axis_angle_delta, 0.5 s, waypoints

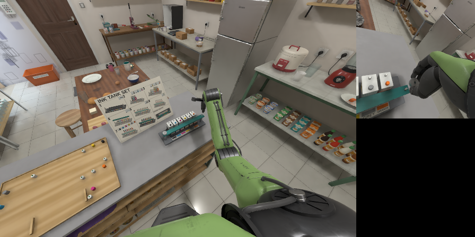R 641 -296 141, 2 0 -100, 91 -41 2, 18, tips 14 31 124, 23 64 125, 6 64 125, -10 43 56. Base. Camera 127 -18 683, 65 -14 -75, -21 -98 0

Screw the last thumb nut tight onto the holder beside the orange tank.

position: -0.1 -0.1 -1.1; rotation: -0.36 -0.84 -0.41 0.6; gripper: 0.3; thumb: 0.2 1.5 -0.5; index: -0.1 -0.8 -0.3; middle: -0.1 -0.6 -0.3; ring: 0.0 0.0 0.0
base: 0.0 0.0 0.0
